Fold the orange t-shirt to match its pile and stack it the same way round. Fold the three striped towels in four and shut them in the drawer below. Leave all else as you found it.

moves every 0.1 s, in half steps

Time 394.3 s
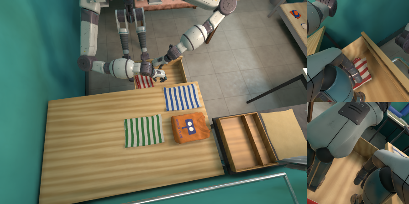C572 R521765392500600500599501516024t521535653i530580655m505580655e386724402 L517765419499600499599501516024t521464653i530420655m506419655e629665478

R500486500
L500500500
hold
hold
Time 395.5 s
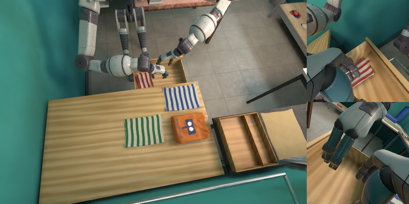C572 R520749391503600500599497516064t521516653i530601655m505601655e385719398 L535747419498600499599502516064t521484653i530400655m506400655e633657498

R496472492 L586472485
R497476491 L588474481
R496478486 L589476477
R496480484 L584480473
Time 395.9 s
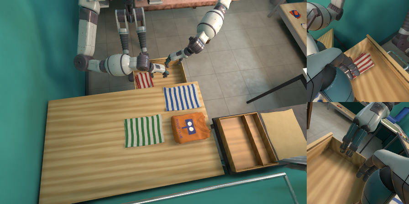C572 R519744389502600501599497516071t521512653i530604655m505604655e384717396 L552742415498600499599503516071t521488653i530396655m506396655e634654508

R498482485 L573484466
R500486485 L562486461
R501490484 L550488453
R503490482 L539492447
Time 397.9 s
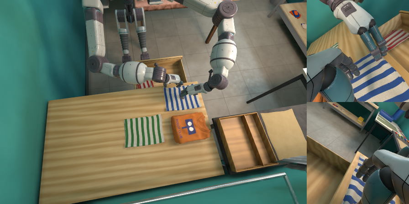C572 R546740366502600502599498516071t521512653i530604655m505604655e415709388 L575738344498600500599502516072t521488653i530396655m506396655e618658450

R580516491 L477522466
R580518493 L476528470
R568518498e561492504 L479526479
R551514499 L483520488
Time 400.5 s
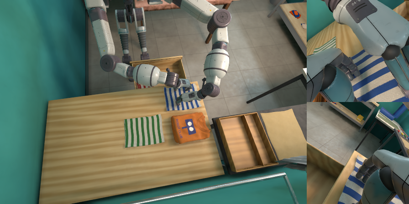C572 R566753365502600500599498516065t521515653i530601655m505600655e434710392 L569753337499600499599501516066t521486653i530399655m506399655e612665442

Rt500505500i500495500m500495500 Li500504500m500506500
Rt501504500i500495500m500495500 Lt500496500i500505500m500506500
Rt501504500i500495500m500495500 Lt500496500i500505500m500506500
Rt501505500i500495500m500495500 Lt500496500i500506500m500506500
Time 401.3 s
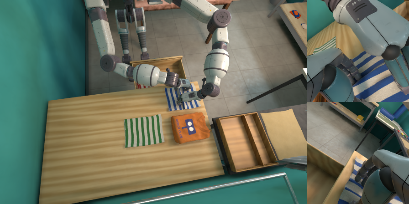C572 R566753365502600500599498516047t521521653i530590655m505588655e434710392 L569753338499600499599502516047t521480653i530412655m506414655e612665442

Rt500505500i500494500m500495500 Lt500495500i500507500m500506500
Rt500505500i500494500m500495500 Lt500494500i500507500m500506500
Rt501505500i500494500m500495500 Lt500494500i500507500m500506500
Rt501505500i500494500m500494500 Lt500494500i500508500m500506500
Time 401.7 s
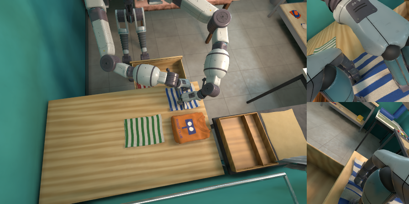C572 R566753365502600500599498516037t521525653i530583655m505581655e433710392 L569753337498600499599502516034t521475654i530420655m506421655e612665442

Rt501505500i500493500m500494500 Lt500494500i500508500m500506500
Rt500506500i500493500m500494500 Lt500493500i500508499m500506500
Rt500506500i500493500m500494500 Lt500493500i500509499m500506500
Rt500506500i500493500m500494500 Lt500493499i500508499m500506499
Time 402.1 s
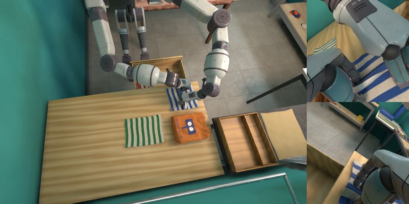C572 R566753365502600501599498516024t521531653i529575655m505574655e433710392 L569753338498600499599502516019t521469654i530430655m506429655e612665442

Rt500506500i500492500m500494500 Lt501492500i500506500m500506500
Rt501506500i500492499m500494500 Lt501493500i500506500m500505500
Rt501506500i500492499m500494500 Lt500493500i500506500m500505500
Rt500506500i500492499m500494499 Lt500492500i500506499m500506500
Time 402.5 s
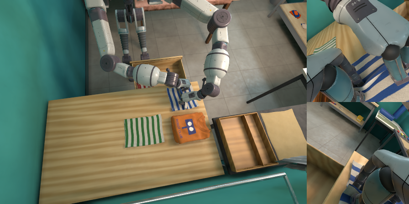C572 R566753365502600501599497516011t521536654i530567655m505568655e433710392 L569753338498600499599502516007t521463654i530436655m506435655e612665442

Rt500507499m500493499 Lt500492500m500506500
Rt500504499i500497499m501497499 Lt500494499
Rt501510498i500494498m501495498 Lt501490497i499505498m500503498
Rt502516496i500491497m501493497 Lt501485496i499509497m501504498
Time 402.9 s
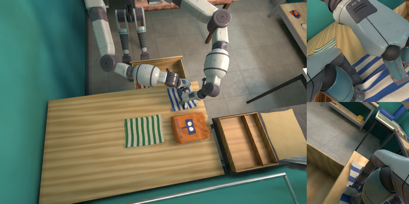C572 R566753365502600500599498516008t521537654i530564655m506566656e433710392 L569753338498600499599502516001t521459654i530438655m506439655e612665442

Rt502519495i500489496m500492496 Lt501481494i499511495m501505497
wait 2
Rm501495498
hold
Rt503516496
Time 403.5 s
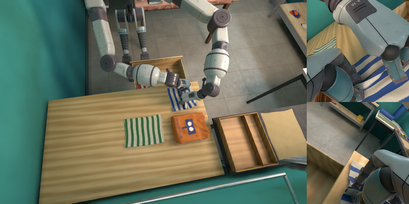C572 R566753365502600500599498516001t520541653i531562655m506563654e433710392 L569753338498600499599502516000t521458653i530437655m506439654e612665442

hold
hold
Rm500495498
Ri498490496
hold
hold
Rm501494497
hold
hold
hold
hold
L503506499
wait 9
R502500501 L503498499
R502492501 L503492499
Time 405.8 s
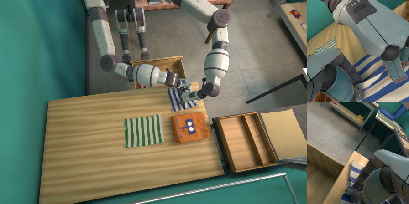C572 R566752365502600501599498516001t520541653i529562655m506562655e433710392 L569752338498600499599502516000t521458653i530437655m506439654e612665442

R501480503 L503482499
R499472502 L500472500
R497468501 L500466500
R497470501 L500468500e504482501
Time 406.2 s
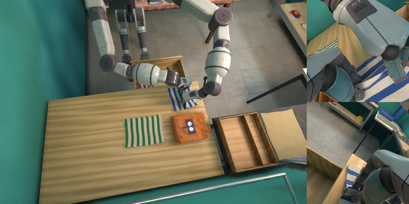C572 R566747365502600501599497516001t520541653i529562655m506562655e433709391 L569747338498600500599502516000t521458653i530437655m506439654e613663443

R500470500 L501470498e503480499
R502472501 L501470498
R502476501 L501474498
R499484502 L502482501
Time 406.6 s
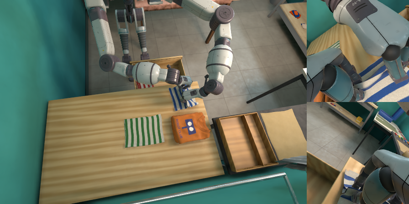C572 R566742365503600501599497516001t520541653i529562655m506562655e433706390 L569742337498600500599502516000t521458653i530437655m506439654e614660444

R500490500 L500490500
hold
R500500500 L501500498
hold
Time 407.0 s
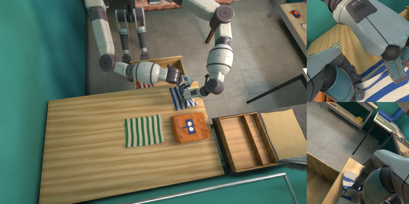C572 R566741365502600501599497516001t520541653i529562655m506562655e434706389 L569741337498600500599502516000t521458653i530437655m506439654e614659444

hold
hold
R500490500 L500490500
R500480500 L500480500
R500468500e497480489 L500468500
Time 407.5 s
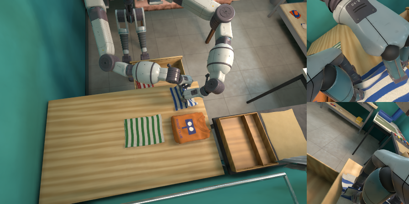C572 R566738365502600501599498516001t520541653i529562655m506562655e434705389 L569738337498600500599502516000t521458653i530437655m506439654e614659444

R499464502 L500464500
R499460502 L501460498
R499460502 L501460498e502478501
R500460500 L500460500
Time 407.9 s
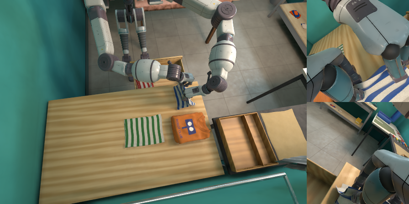C572 R566730365502600501599497516001t520541653i529562655m506562655e434701387 L569731337498600499599502516000t521458653i530437655m506439654e615656445

R500462500 L500460500
R500462500 L498460499
R500460500 L501462498
R500466500 L500468500
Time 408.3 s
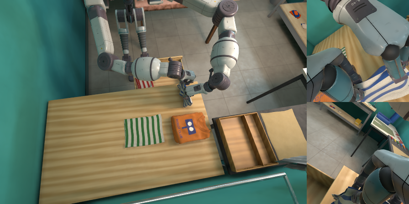C572 R566723365503600501599497516001t520541653i529562655m506562655e434697385 L569723338498600499599502516000t521458653i530437655m506439654e616652446

R499478502 L500476500
R499488502 L500486500
hold
hold
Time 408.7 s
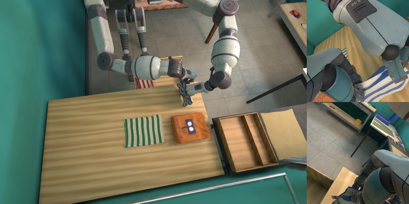C572 R566720365502600501599497516001t520541653i529562655m506562655e434696385 L569720338498600500599502516000t521458653i530437655m506439654e616651446

hold
hold
R500500500
hold
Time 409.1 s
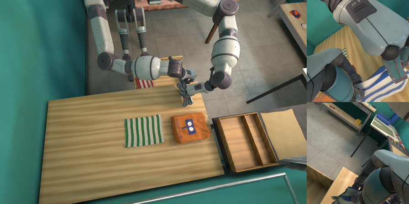C572 R566720365502600501599497516001t520541653i529562655m506562655e434696385 L569720338498600500599502516000t521458653i530437655m506439654e616651446

L501500498
hold
hold
hold
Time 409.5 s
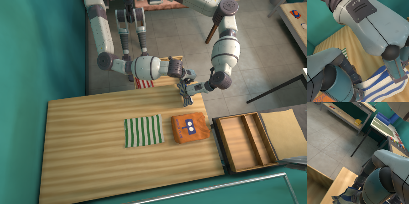C572 R566720365502600501599497516001t520541653i529562655m506562655e435696385 L569720337498600500599502516000t521458653i530437655m506439654e616651446

hold
hold
hold
hold
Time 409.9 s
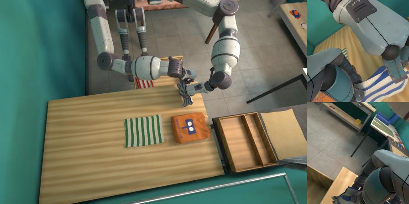C572 R566720365502600501599497516001t520541653i529562655m506562655e435696385 L569720338498600500599502516000t521458653i530437655m506439654e616651446

hold
hold
hold
hold
hold
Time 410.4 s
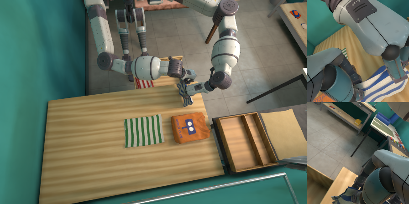C572 R566720365502600501599497516001t520541653i529562655m506562655e435696385 L569720338498600500599502516000t521458653i530437655m506439654e616651446

hold
hold
hold
R504498520 L505498518e510492516
R510498541 L511498539e523490541
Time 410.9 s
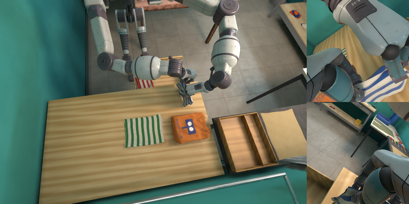C572 R566720367503600501599497516001t520541653i529562655m506562655e435696385 L570720339498600500599502516000t521458653i530437655m506439654e616651447

R516496564 L517496562e534490561
R519496575 L520496577
R521496582 L521494582
R521500580 L523498580
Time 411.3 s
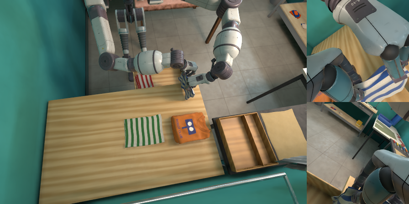C572 R570720382503600501599497516001t520541653i529562655m506562655e436698386 L573720354499600499599502516000t521458653i530437655m506439654e624650460

R522500578500500500500e517506507 L524500579
R522500578e512486495 L524500579
R525498581e509460484 L525498581e526496577
R525498581e509440478 L527500584e523496580
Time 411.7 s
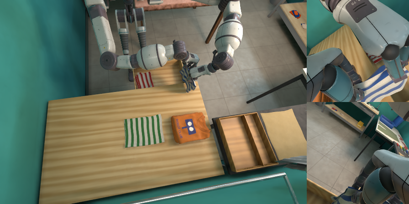C572 R575720397502600500599498516001t520541653i529562655m506562655e439696386 L578720370499600499599502516000t521458653i530437655m506439654e629650476

R528500586500500500500e514422475 L530500587e522498586
R531506591e522410475 L531506591e518502591
R532510594e531406480 L534510594
R530512591e539440495 L534512594
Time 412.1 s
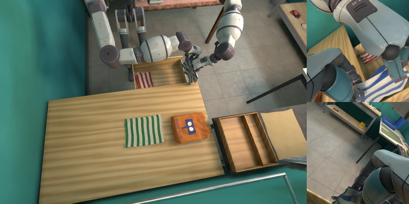C572 R580721415502600500599498516001t520541653i529562655m506562655e443679381 L584721388499600499599502516000t521458653i530437655m506439654e633650494

R529514582t503516495e541482509 L532514585
R528516571 L528516571
R525520549 L524522551
R519526533 L521528534
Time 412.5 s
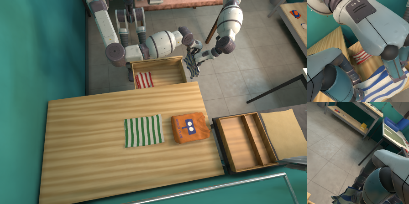C572 R586724428502600500599498516001t520541653i529562655m506562655e451677384 L590724401498600499599502516000t521457653i530437655m506439654e634651509

R516542517 L517544520
R512558510e507548517 L514558510
R507568504e500558519 L506568506
R501566503e493550515 L502566501
